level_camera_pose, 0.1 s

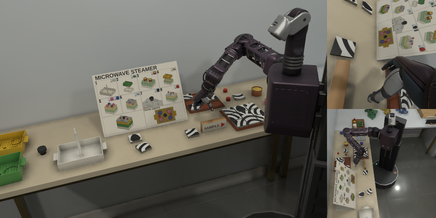R 130 782 1308, 26 96 9, -88 20 43, 48, tips 13 -2 105, 13 80 105, 5 37 62, -8 33 55, -18 33 50. Base. Camera 853, -4 50 86, 100 8 0
R533696577526596509412520543048t500500500i500500500m500500500r500500500l500500500 B500500500

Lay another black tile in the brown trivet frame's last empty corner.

R530693571532595504423523560049t500499500i500501500
